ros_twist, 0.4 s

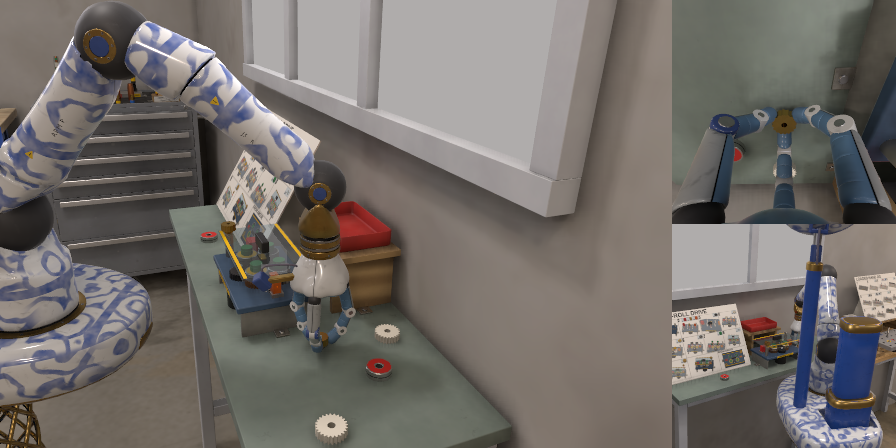R 538 -37 25, 1 -1 -100, 16 99 -1, 21, tips 0 -18 146, 16 10 146, -16 10 146. Base. Camera 567 -746 502, -1 93 -37, 100 2 2

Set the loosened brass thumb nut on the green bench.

twist: {linear: {x: 0.000, y: -0.001, z: -0.016}, angular: {x: 0.00, y: 0.00, z: 0.00}}
gripper: {position: 0.023}
thumb: {thumb_x: 0.000, thumb_y: -0.031, thumb_z: 0.011}
index: {index_x: 0.040, index_y: 0.021, index_z: 0.020}
middle: {middle_x: -0.039, middle_y: 0.021, middle_z: 0.020}
cmd_vel: {linear: {x: 0.000, y: 0.000}, angular: {z: 0.000}}
